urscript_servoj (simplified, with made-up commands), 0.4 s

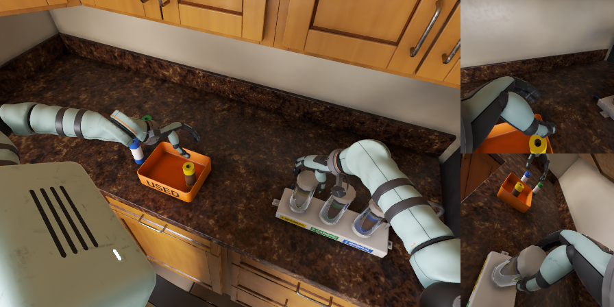R joints 96 71 -84 89 142 -65 -20, 541 -212 171, -1 -1 -100, 38 93 -1, 63, tips 13 1 105, 18 77 106, 3 78 106. L joints 83 83 -73 128 69 -46 121, 487 122 191, 10 -66 -74, -99 -15 0, 52, tips 12 -7 104, 18 -72 105, 3 -71 105. Torso joints 273. Base. Camera 78 -210 777, 57 29 -77, 46 -89 1
right: servoj([1.6718, 1.2369, -1.4690, 1.5563, 2.4849, -1.1421, -0.3431])
right: rq_move(55)
right: set_thumb([0.013, 0.001, 0.105])
right: set_index([0.018, 0.077, 0.106])
right: set_middle([0.003, 0.078, 0.106])
left: servoj([1.4508, 1.4400, -1.2777, 2.2427, 1.2000, -0.8047, 2.1171])
left: rq_move(90)
left: set_thumb([0.012, -0.007, 0.104])
left: set_index([0.018, -0.072, 0.105])
left: set_middle([0.003, -0.071, 0.105])
set_torso([0.273])
set_base([0.000, 0.000, 0.0000])

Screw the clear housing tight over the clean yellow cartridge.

right: servoj([1.5022, 0.9725, -1.1265, 1.1485, 2.8265, -1.9168, -0.7452])
right: rq_move(54)
right: set_index([0.018, 0.076, 0.105])
left: servoj([1.4463, 1.4385, -1.2783, 2.2453, 1.1917, -0.8046, 2.1225])
left: rq_move(88)
left: set_thumb([0.013, -0.006, 0.105])
left: set_middle([0.003, -0.072, 0.105])
set_torso([0.275])
set_base([0.000, 0.000, -0.0002])
